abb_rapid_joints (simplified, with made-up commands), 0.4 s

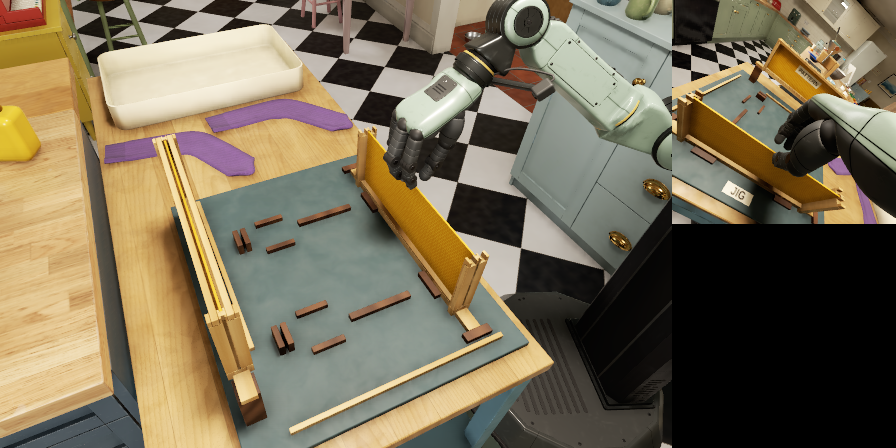R joints 11 -1 125 24 -87 -29, 536 14 175, 10 5 -99, 91 41 11, 14, tips 20 40 149, 30 72 150, 8 73 150, -14 48 80. Torso joints 745. Base. Camera 695 577 658, -3 -68 -73, -100 4 1
MoveAbsJ [11.3,-1.0,124.6,23.9,-86.5,-28.7], v10, fine, tool0;
g_MoveTo 14.0;
Set_thumb [19.7,39.5,148.6];
Set_index [30.2,72.5,150.2];
Set_middle [7.8,72.8,150.1];
Set_ring [-13.5,48.3,79.7];
Set_torso [744.7];
Set_base [0.0,0.0,0.0];

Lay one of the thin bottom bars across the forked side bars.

MoveAbsJ [11.4,0.1,126.0,23.9,-88.9,-27.7], v40, fine, tool0;
g_MoveTo 14.1;
Set_thumb [19.8,38.7,148.4];
Set_index [30.2,73.3,150.3];
Set_ring [-13.5,47.9,79.4];
Set_base [-0.2,0.0,0.0];
